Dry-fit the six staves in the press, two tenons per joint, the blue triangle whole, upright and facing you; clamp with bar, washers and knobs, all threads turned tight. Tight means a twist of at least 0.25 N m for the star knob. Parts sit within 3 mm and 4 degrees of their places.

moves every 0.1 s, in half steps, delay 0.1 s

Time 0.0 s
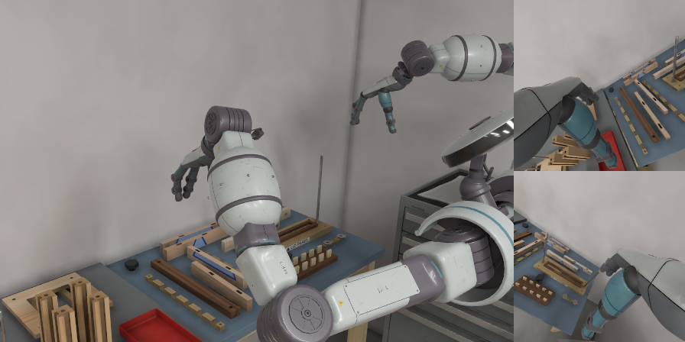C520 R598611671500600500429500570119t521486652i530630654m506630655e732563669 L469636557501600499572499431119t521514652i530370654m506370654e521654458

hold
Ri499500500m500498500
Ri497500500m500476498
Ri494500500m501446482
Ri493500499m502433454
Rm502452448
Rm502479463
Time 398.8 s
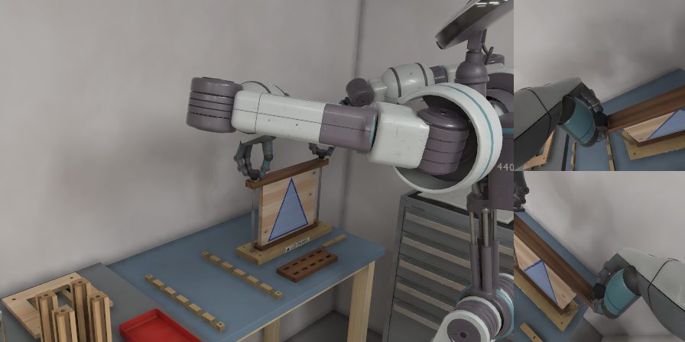C520 R565650717500600499418501557032t518531653i530583654m505584654e700573711 L504651656500600500579500439033t523467652i530413654m506414654e478570536

R499504502501594498500t513529492i499482494 L502496501502528501500
R499504504501598498500t518528493i498483495e401494516 L502496501502530501500
R500502503502592497500t523526493m501493498 L502496501500528500500
R500502503502578497500t528525494i497485495 L500496500500522500500
R502502501501558496500t531522496i496486496 L502496501503516500500
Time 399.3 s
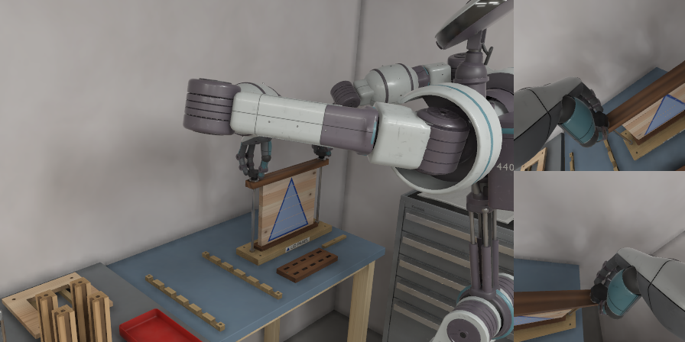C520 R564650718498600499482501598028t502534650i533581654m505584654e682573714 L504651655500600500562500422033t523467652i530413654m506414654e477569530

R506502499501540496500t532519498i496489497m500492498 L502496501503510500500
R495500496501522498500t519515499i498490498m500498500
Rt515512499i500490498
Rt514508500i500491498m500503501 Lt503472491i499516496
Rt516505501i500493499m500503501
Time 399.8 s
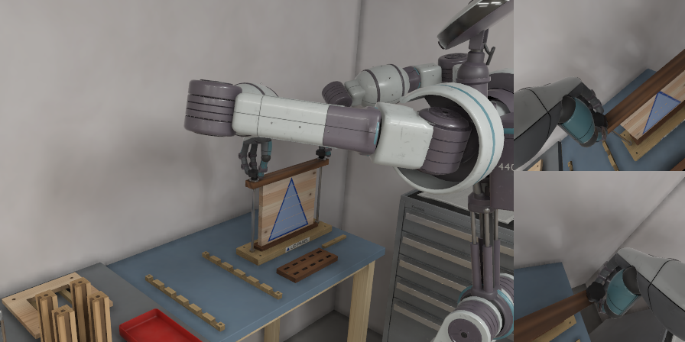C520 R566650718499600500510500600024t506536650i530583655m506578653e675574715 L505651656500600501556500417031t521467652i531417653m506414654e477570528

R486502499500504500500t516502502i499496499m500503501 L496498499500510500500
Rt516501502m500503501e483492500 L497500500500538500500e500490477
Rt516500501i500497499 L496500499498564499500
Ri500497499 L496498499500570500500t502473491i498513496e502472474
Rt516502501i500496499 L496500499500566500500t500476492i499511496m501508497
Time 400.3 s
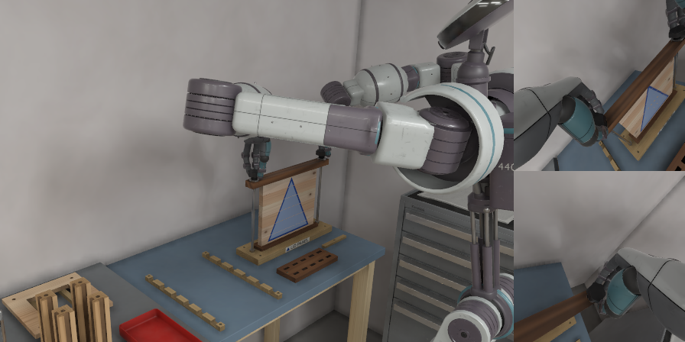C520 R566650718500600500511500599028t506534651i530583655m506582654e674572715 L505651656500600500534500406028t524466653i531419654m506415654e477568524

Rt516506501i500493499m500499500 L494498501500562500500
Rt504518496i500488497m500496498 L494498501498560499500t497478493i499511497m501507498
Rt503529491i500481494m500492497 L496498502501550498500t495477492i499512497
Rt502531491i499480494 L496498502501536498500t494475491i499514496m501508498
Rt502531491i499479494m501491497 L496498502500520500500e499506504
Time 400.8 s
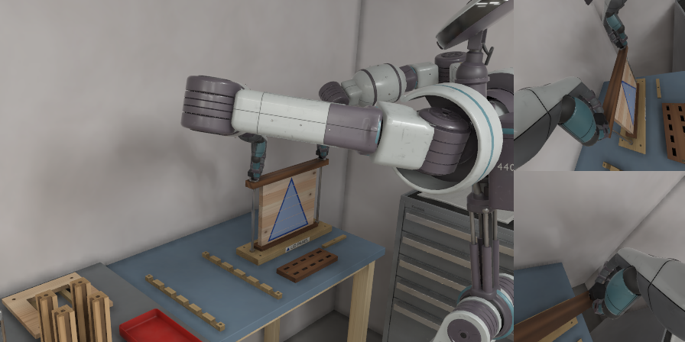C520 R565650718500600500512500599031t516532652i530584655m506582654e672573715 L505651655500600500481500402028t528465652i530418654m506416654e477567522

Rt502530491 L496498505498508499500
Rt502528491i500480494m501492497 Lt493476492i500513496m500507497
Rt501525493i500482495m501493498 Lt492477492i500512496
Rt500522494i500484496m501494498 L498498503500502500500
Rt500520494i499486496 L499500504500518500500t492478493i499511497m501506498e499528502
